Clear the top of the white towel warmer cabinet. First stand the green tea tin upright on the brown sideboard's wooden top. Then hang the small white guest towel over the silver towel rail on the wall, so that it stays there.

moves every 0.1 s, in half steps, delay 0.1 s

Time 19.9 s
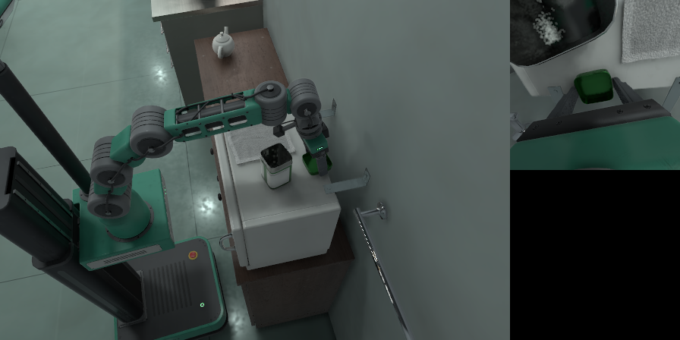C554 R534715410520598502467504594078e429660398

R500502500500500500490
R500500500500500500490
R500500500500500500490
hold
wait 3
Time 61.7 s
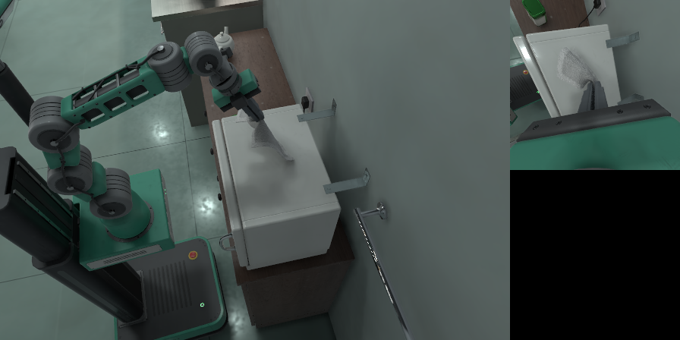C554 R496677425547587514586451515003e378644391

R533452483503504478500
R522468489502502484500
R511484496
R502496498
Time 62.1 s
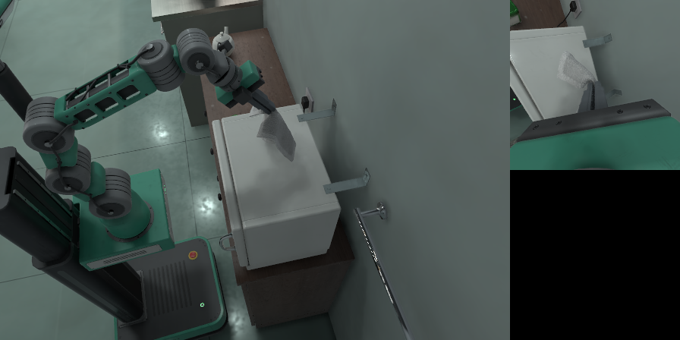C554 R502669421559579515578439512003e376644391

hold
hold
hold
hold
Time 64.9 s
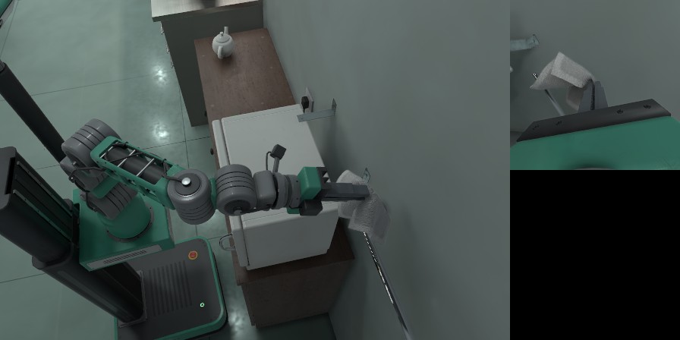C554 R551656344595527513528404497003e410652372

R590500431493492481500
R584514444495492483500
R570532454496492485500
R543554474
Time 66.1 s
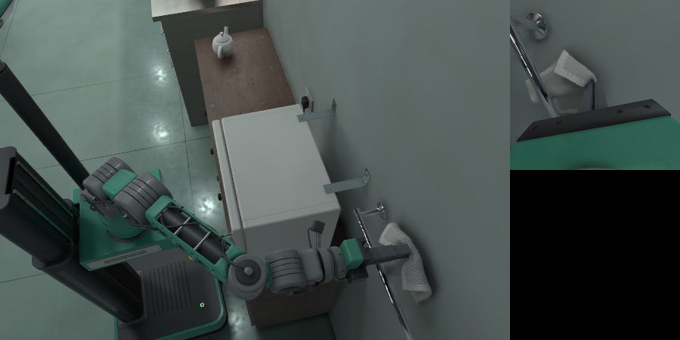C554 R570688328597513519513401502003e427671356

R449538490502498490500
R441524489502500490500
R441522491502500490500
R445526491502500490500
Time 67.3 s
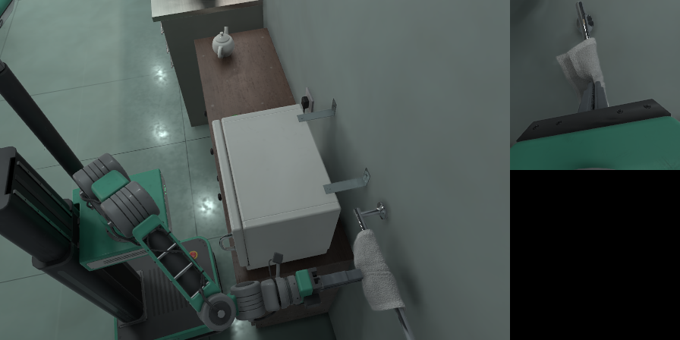C554 R551714324598500519500400500003e421676351

R504534501
R502520500
hold
hold
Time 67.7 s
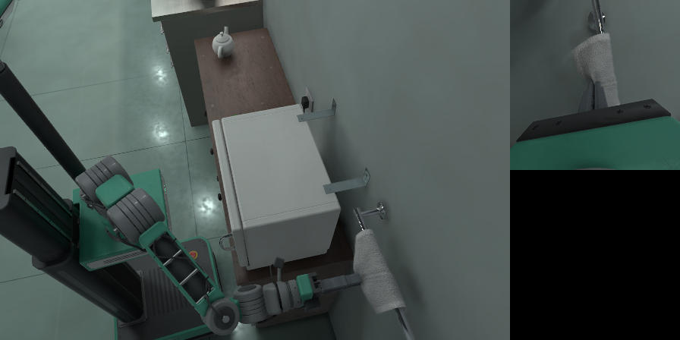C554 R552719324598500519500400500003e422678350

hold
hold
hold
R500500500500500500525
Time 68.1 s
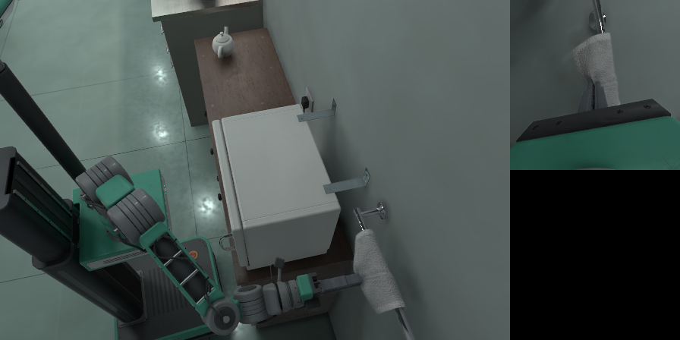C554 R552719324598500519500400500003e422678350

hold
hold
hold
hold
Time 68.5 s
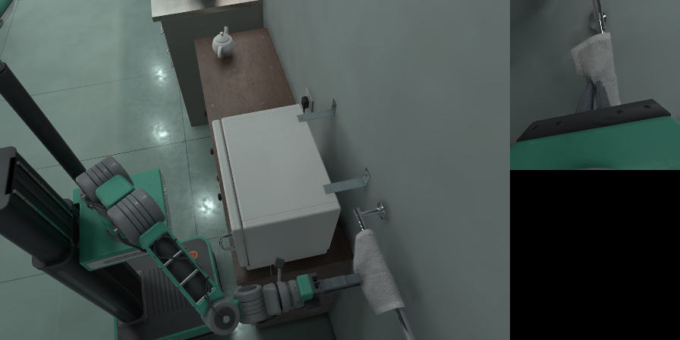C554 R552719324598500519500400500018e422678350

hold
R498500500500500500540
R486500498500500500540
R472500496500500500540
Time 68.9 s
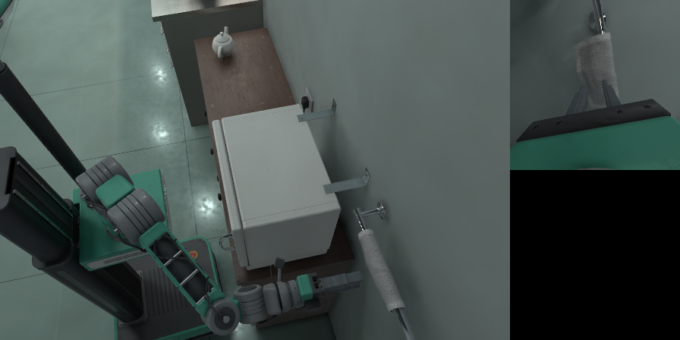C554 R552719324598500519500400500041e422678350

R453498493500500500540
R441498489500500500540
R437500488500500500540
R443500489500500500540
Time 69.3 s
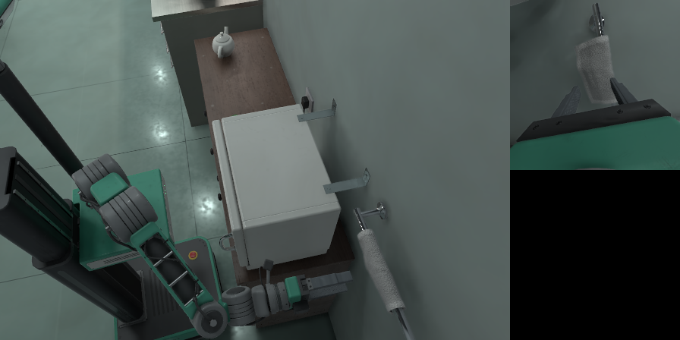C554 R542719322598500519500400500071e416675350

R457500493500498500535
R472498496
R486500498
R496502499500500500500
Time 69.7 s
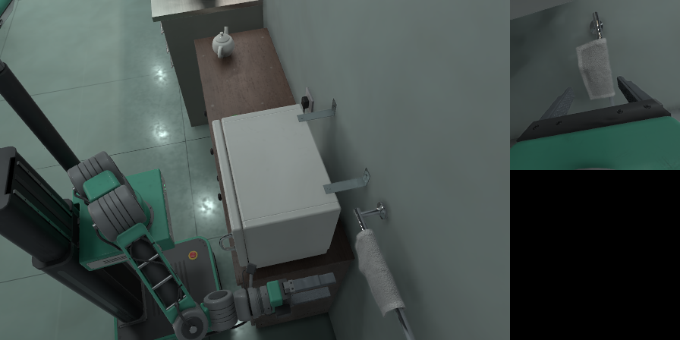C554 R534718321598500519500400500107e412674350

hold
hold
hold
hold
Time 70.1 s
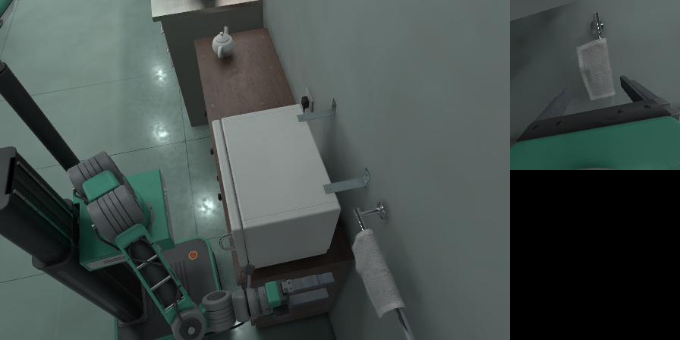C554 R533719321598500519500400500110e412674350

hold
hold
hold
hold
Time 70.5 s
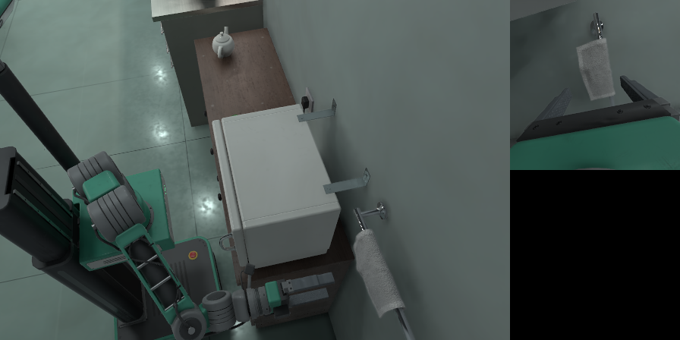C554 R533719321598500519500400500110e412674350

hold
hold
hold
hold
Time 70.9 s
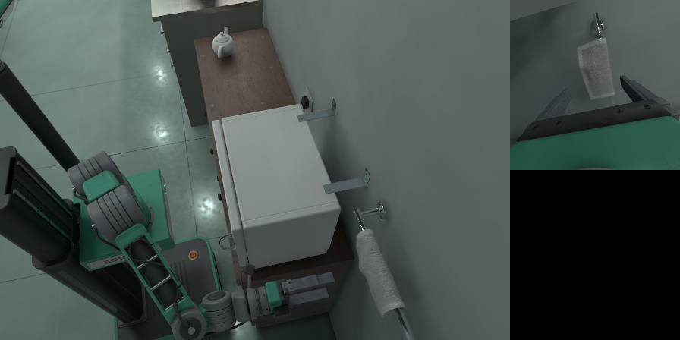C554 R533719321598500519500400500110e412674350

hold
hold
hold
hold
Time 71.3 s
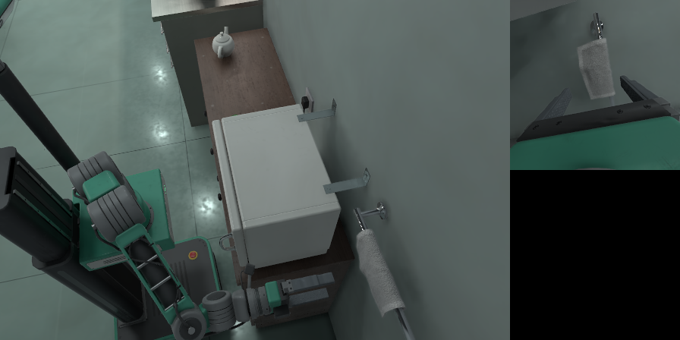C554 R533719321598500519500400500110e412674350

hold
hold
hold
hold
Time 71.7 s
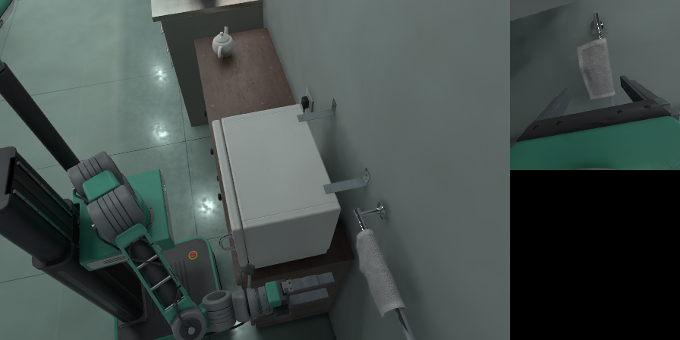C554 R533719321598500519500400500110e412674350

hold
hold
hold
hold
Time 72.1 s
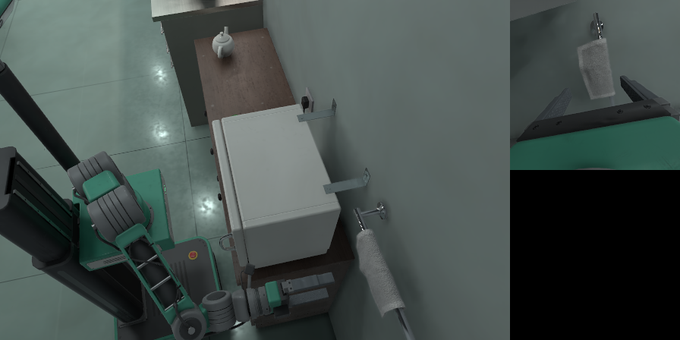C554 R533719321598500519500400500110e412674350

done
